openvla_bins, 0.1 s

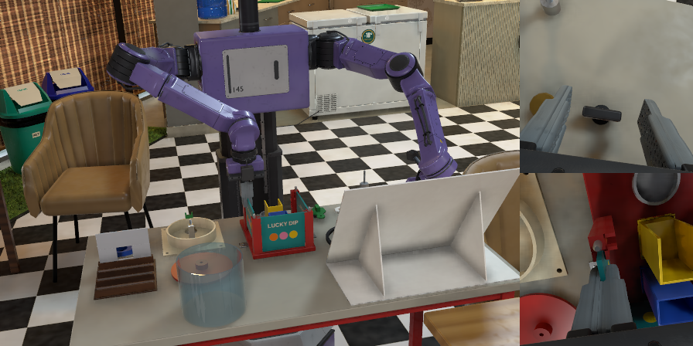R -35 77 1624, 5 93 37, 98 -12 16, 3. L 432 90 1675, -7 52 85, 98 -12 16, 67. Base. Camera 770, -5 -93 -36

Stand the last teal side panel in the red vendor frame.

128 129 128 128 128 128 0 128 128 128 128 128 128 181 128 128 128
